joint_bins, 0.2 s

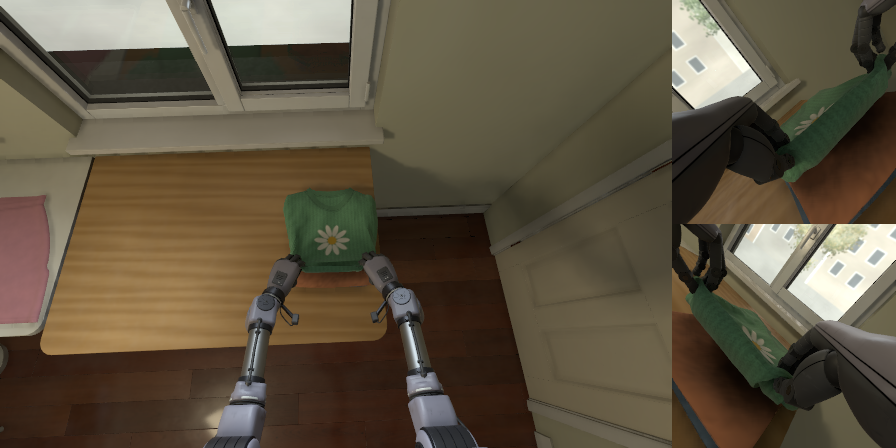R joints -9 -6 77 64 -22 -82, 429 -104 112, 40 18 -90, 81 40 44, 0, tips 17 44 122, 22 60 126, 5 60 126, -12 58 120, -29 53 109. L joints -9 -7 77 65 -20 -79, 430 108 112, 40 -19 -90, -84 33 -44, 1, tips 16 -44 123, 22 -60 126, 5 -60 127, -12 -57 120, -29 -51 109. Torso joints 798. Base. Camera 216 -2 1045, 36 -1 -93, -4 -100 0

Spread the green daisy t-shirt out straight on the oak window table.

129 131 117 156 135 102 0 128 128 128 128 128 128 128 128 128 128 128 128 128 128 128 130 132 117 162 132 96 0 128 128 128 128 128 128 128 128 128 128 128 128 128 128 128 128 128 128 128
